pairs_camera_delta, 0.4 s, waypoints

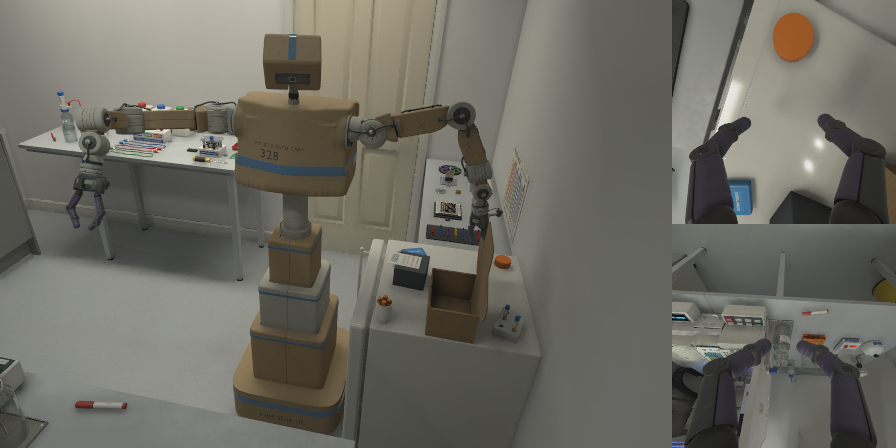R -734 1 1347, -13 99 0, 98 13 -15, 29, tips 0 -23 146, 0 23 146. L 531 81 1723, 12 85 51, 25 47 -85, 79, tips 0 48 146, 0 -47 147. Base. Camera 991, 4 -87 -49

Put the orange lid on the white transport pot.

R: position x=+0 y=+0 z=+0 rotation rx=+0.0 ry=+0.0 rz=+0.1 thumb thumb_x=+0 thumb_y=+0 thumb_z=+0 index index_x=+0 index_y=+1 index_z=+0 | L: position x=+97 y=+22 z=+20 rotation rx=+5.8 ry=+4.1 rz=-14.5 grip=+1 thumb thumb_x=+0 thumb_y=+0 thumb_z=+0 index index_x=+0 index_y=+0 index_z=+0 | base forward=+0 left=+0 turn_left=+0.0
